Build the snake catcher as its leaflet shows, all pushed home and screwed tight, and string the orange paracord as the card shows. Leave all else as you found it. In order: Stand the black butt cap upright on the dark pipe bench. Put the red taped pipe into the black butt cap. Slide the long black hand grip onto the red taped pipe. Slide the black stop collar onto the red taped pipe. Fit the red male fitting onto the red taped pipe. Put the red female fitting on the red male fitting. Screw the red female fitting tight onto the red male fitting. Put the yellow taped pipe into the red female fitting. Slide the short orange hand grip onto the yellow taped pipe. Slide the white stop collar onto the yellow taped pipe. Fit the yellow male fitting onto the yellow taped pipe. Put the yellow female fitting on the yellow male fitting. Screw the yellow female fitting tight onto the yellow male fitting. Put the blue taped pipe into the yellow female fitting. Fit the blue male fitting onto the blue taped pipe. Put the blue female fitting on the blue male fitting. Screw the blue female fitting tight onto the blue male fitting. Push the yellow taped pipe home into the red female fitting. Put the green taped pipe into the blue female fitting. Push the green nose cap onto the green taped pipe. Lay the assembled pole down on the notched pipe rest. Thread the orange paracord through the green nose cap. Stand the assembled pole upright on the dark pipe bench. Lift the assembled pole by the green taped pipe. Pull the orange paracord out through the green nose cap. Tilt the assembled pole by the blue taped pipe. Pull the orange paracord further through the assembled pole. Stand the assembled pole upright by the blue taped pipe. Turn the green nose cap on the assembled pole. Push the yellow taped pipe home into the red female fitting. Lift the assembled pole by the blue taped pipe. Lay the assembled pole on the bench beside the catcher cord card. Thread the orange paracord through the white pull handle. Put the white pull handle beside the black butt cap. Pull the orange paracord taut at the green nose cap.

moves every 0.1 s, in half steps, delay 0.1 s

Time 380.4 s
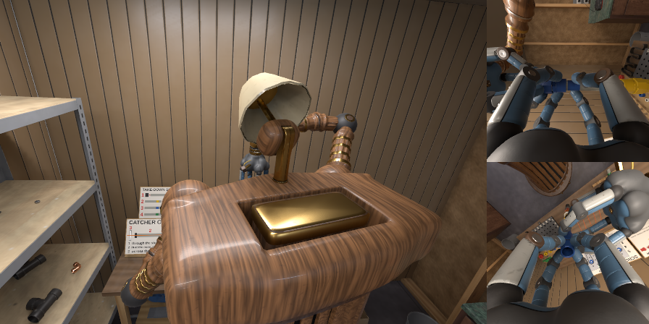C523 R519633487500600500479500598022t500479679i520500679m501521679r478500679e620556509 L517649487600500507505570429033t500524678i529501678m499471678r476498678e407708406

R501498497500580500500e500504504 Lt498492496
R502498499500580500500e502506504 Lt498492496
R501498497500580500500e502506504 Lt498492496
R501498497501580502500e501502502 Lt498492496
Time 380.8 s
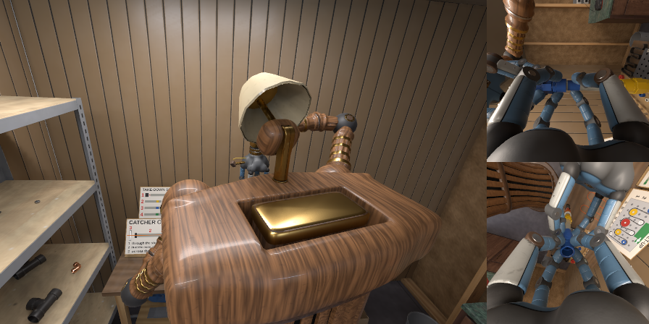C523 R519633488500600500540500592022t500479679i520500679m501521679r478500679e620557509 L517649487600500507505570429033t500524678i529501678m499471678r476498678e408708406

R501498497500580500500e501506506 Lt498492496
R501498497500572500500e500498500 Lt498492496
R501498497500542500500 Lt498492496
Ri480500488m498478487 Lt498492496
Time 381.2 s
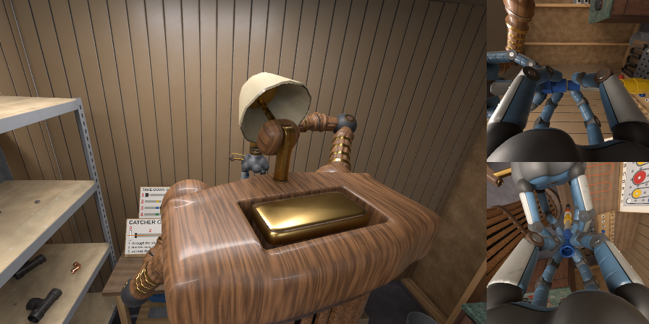C523 R519633488500600500585500553022t500479679i520500679m501521679r478500679e621556509 L517649487600500507505570429033t500524678i529501678m499471678r476498678e408707406

Lt498492496
Lt498492496
Rt500510495i486500493m499484492r514500493 Lt498492496
Rt500503499i496500498m500495498r504500498e499516512 Lt498492496
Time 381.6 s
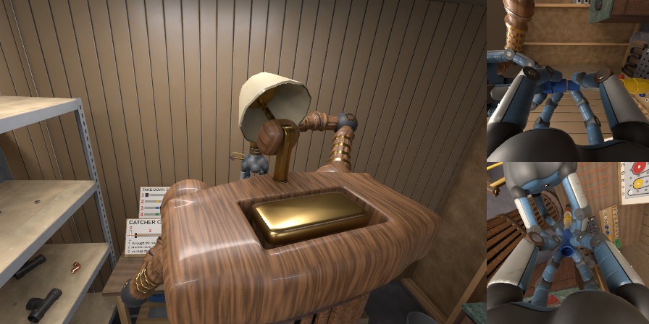C523 R519633488500600500587500549022t500479679i520500679m500520679r478500679e621556508 L517649487600500507505570429033t500524678i529501678m499471678r476498678e408707406

R501498497500490500500t500499500i501500500m500501500r499500500e496530521 Lt498492496
R501500497500450500500t500499500i501500500m500501500r499500500 Lt498492496
R501500497500410500500t500498499i502500499m500502499r498500499 Lt498492496
R501500497500396500500t500498499i502500499m500502499r498501499 Lt498492496
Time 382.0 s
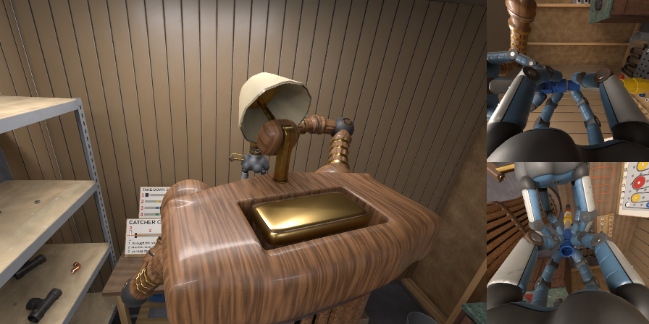C523 R519633488500600500571500570026t500477679i522500679m500522680r476499679e620562513 L517649487600500507505570429033t500524678i529501678m499471678r476498678e408708406

R501500497500394500500t500494499i507500499m500508499r494501499 Lt498492496
R500500496502394499500t500495500i507500500m500507500r495500500 Lt498492496
R500500496502394499500t500497500i505500500m500505500r497500500e472570535 Lt498492496
R500498496502396499500i502500501m500501500r500500501 Lt498492496
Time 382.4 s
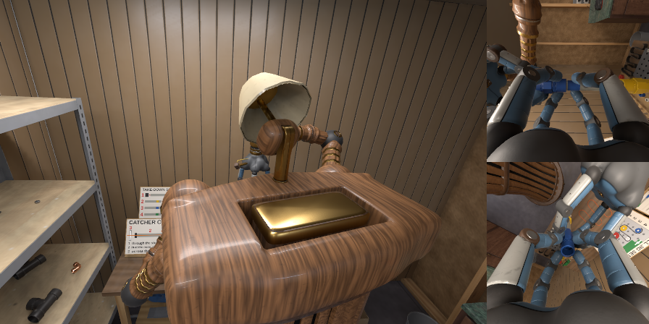C523 R519633488499600500497500600038t500471679i528500678m500529679r471500678e615580523 L517649488600500507505570429033t500524678i529501678m499471678r476498678e408708406

R500498496502398499500 Lt498492496
R501500497502398499500 Lt498492496
R501500497502398499500 Lt498492496
R501500497501400497500 Lt498492496
